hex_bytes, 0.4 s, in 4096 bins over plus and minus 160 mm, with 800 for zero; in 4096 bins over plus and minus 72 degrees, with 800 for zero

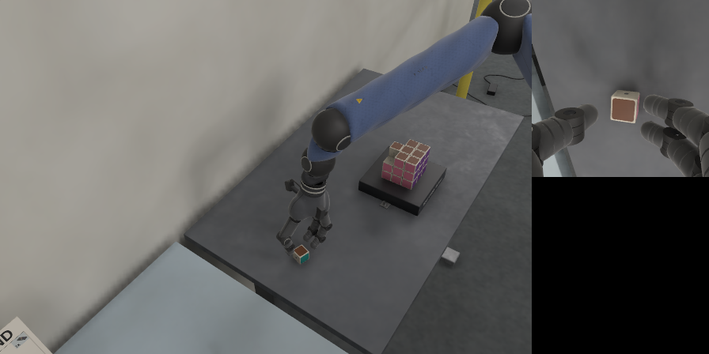R 15 952 728, -18 98 -12, 80 22 56, 45, tips 0 -35 176, 15 33 178, -15 33 178. Base. Camera 1013, -6 70 72, 100 8 0

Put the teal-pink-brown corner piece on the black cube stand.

80183C91A8007FF80EBD08008347FF8007E18018007D4801800800800
